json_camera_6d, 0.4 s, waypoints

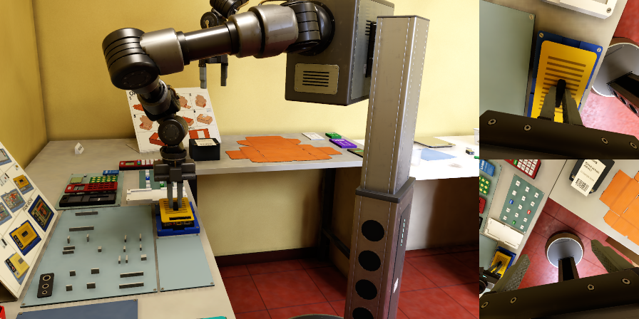R -92 -271 1492, -2 96 27, 54 -22 81, 110. L -180 122 1165, -2 96 26, 97 -4 22, 13. Base. Camera 476, 2 -96 -27
{"right": {"position": [-0.092, -0.271, 1.492], "rotation": [-0.839, -0.159, 0.521, 0.544, -0.216, 0.811], "gripper": 0.110}, "left": {"position": [-0.180, 0.122, 1.165], "rotation": [-0.227, -0.259, 0.939, 0.974, -0.043, 0.224], "gripper": 0.013}, "base": [0.000, 0.000, 0.000]}

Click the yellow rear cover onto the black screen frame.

{"right": {"position": [-0.092, -0.271, 1.492], "rotation": [-0.839, -0.160, 0.521, 0.544, -0.216, 0.810], "gripper": 0.110}, "left": {"position": [-0.180, 0.124, 1.166], "rotation": [-0.226, -0.260, 0.939, 0.974, -0.044, 0.223], "gripper": 0.000}, "base": [0.000, 0.000, 0.000]}
